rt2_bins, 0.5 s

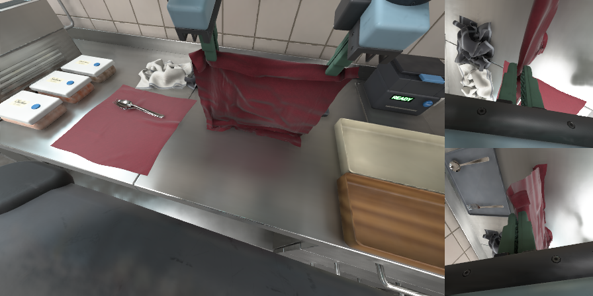R 522 -83 246, 40 3 -92, -91 -7 -40, 2. L 510 142 247, 40 2 -92, -91 -6 -40, 8. Base. Head 17 54. Camera 193 22 393, 56 17 -81, 30 -95 0

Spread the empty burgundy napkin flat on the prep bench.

0 169 133 176 131 93 122 254 173 133 176 132 93 122 238 128 128 128 128 128
